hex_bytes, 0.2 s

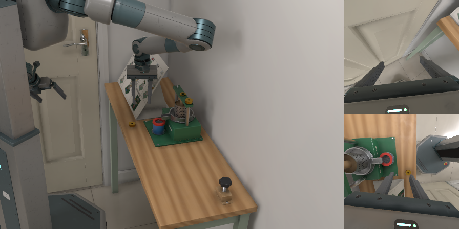R -90 912 1611, 0 100 0, -99 0 -10, 56. L -569 1071 1877, 29 81 50, 96 -27 -12, 128. Base. Camera 1059, 3 52 85, 100 -5 0

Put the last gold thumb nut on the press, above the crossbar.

76E8CB9287F77EB3988F0800800800800800800000800800800
